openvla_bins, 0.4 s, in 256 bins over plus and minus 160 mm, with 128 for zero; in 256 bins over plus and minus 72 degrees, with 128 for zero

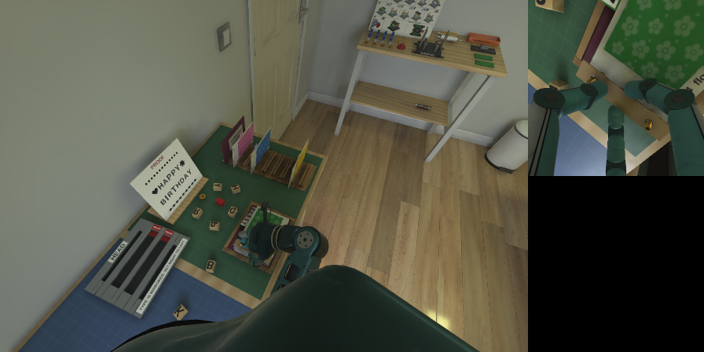R -38 217 731, -37 45 81, 83 56 7, 22, tips 0 -19 152, 17 10 153, -17 10 152. Base. Head -52 52. Camera 768, 0 -62 -78

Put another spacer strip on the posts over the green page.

128 132 133 128 128 128 15 128 125 128 132 130 129 124 130 129 128 128 128 128 128
